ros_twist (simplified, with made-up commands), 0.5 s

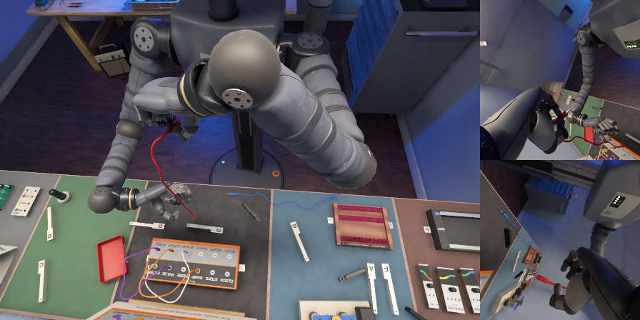R 487 -23 273, 27 88 -38, -94 32 8, 15, tips 17 26 107, 17 68 108, 6 44 74, -10 40 66, -21 38 59. L 430 20 608, 24 -29 -92, 41 89 -17, 0, tips 19 -36 107, 19 -55 107, 7 -45 63, -10 -43 56, -22 -42 51. Base. Camera 621 221 944, -43 -17 -88, -26 96 -6

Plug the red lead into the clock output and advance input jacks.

right_twist: {linear: {x: 0.024, y: 0.050, z: -0.052}, angular: {x: -0.01, y: -0.02, z: 0.00}}
right_gripper: {position: 0.008}
right_thumb: {thumb_x: 0.000, thumb_y: 0.009, thumb_z: 0.000}
right_index: {index_x: 0.001, index_y: -0.009, index_z: -0.001}
right_middle: {middle_x: 0.000, middle_y: 0.000, middle_z: 0.000}
right_ring: {ring_x: 0.000, ring_y: 0.000, ring_z: 0.000}
right_little: {little_x: 0.000, little_y: 0.000, little_z: 0.000}
left_twist: {linear: {x: 0.000, y: 0.000, z: 0.000}, angular: {x: 0.00, y: 0.00, z: 0.00}}
left_gripper: {position: 0.000}
left_thumb: {thumb_x: 0.000, thumb_y: 0.000, thumb_z: 0.000}
left_index: {index_x: 0.000, index_y: 0.000, index_z: 0.000}
left_middle: {middle_x: 0.000, middle_y: 0.000, middle_z: 0.000}
left_ring: {ring_x: 0.000, ring_y: 0.000, ring_z: 0.000}
left_little: {little_x: 0.000, little_y: 0.000, little_z: 0.000}
cmd_vel: {linear: {x: 0.000, y: 0.000}, angular: {z: 0.000}}
